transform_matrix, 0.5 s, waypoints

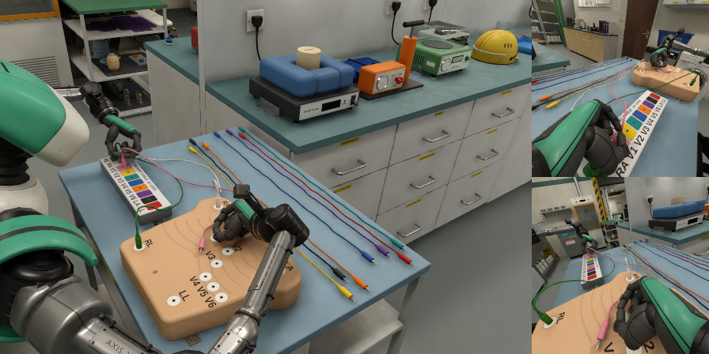R 446 -147 914, -57 47 -68, 61 79 3, 0, tips 17 41 106, 20 52 108, 6 44 68, -10 42 60, -21 40 55. L 396 269 898, -38 -56 -73, -82 57 -1, 0, tips 19 -37 105, 19 -56 106, 7 -43 74, -10 -40 66, -22 -39 60. Base. Camera 95 -792 1523, 51 68 -53, 82 -57 5
right matrix: -0.553 0.612 -0.566 0.446 0.398 0.791 0.466 -0.147 0.732 0.033 -0.681 0.914; gripper: 0.000; thumb: 0.017 0.041 0.106; index: 0.020 0.052 0.108; middle: 0.006 0.044 0.068; ring: -0.010 0.042 0.060; little: -0.021 0.040 0.055
left matrix: -0.427 -0.821 -0.379 0.396 -0.599 0.571 -0.562 0.269 0.678 -0.013 -0.735 0.898; gripper: 0.000; thumb: 0.019 -0.037 0.105; index: 0.019 -0.056 0.106; middle: 0.007 -0.043 0.074; ring: -0.010 -0.040 0.066; little: -0.022 -0.039 0.060
base: 0.000 0.000 0.000

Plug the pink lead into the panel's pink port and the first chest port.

right matrix: -0.552 0.612 -0.567 0.447 0.398 0.791 0.465 -0.146 0.732 0.031 -0.680 0.914; thumb: 0.018 0.042 0.105; index: 0.020 0.051 0.107; ring: -0.010 0.042 0.059
left matrix: -0.412 -0.825 -0.386 0.396 -0.601 0.565 -0.565 0.270 0.684 -0.001 -0.729 0.885; thumb: 0.020 -0.052 0.097; index: 0.022 -0.043 0.098; middle: 0.007 -0.043 0.071; ring: -0.010 -0.040 0.063; little: -0.021 -0.039 0.057
